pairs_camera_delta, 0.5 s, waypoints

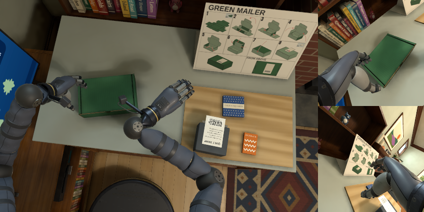R 66 -50 917, 47 -20 86, 58 -66 -48, 83, tips 15 -3 124, 21 95 126, 4 96 125, -13 96 121, -28 97 106. L -305 -35 945, 16 42 89, -32 88 -36, 81, tips 15 2 124, 21 -95 125, 4 -94 126, -12 -96 122, -27 -95 107. Base. Camera 1214, 0 -24 -97

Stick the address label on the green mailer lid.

R: position x=+63 y=+52 z=+0 rotation rx=+3.0 ry=+15.6 rz=+29.3 grip=-1 thumb thumb_x=+0 thumb_y=+1 thumb_z=+0 index index_x=+0 index_y=+0 index_z=+0 ring ring_x=+0 ring_y=+0 ring_z=+0 little little_x=+0 little_y=+1 little_z=+0 | L: position x=+0 y=+0 z=+0 grip=-1 thumb thumb_x=+0 thumb_y=+0 thumb_z=+0 middle middle_x=+0 middle_y=+0 middle_z=+0 ring ring_x=+0 ring_y=+0 ring_z=+0 little little_x=+0 little_y=-1 little_z=-1 | base forward=+0 left=+0 turn_left=+0.0
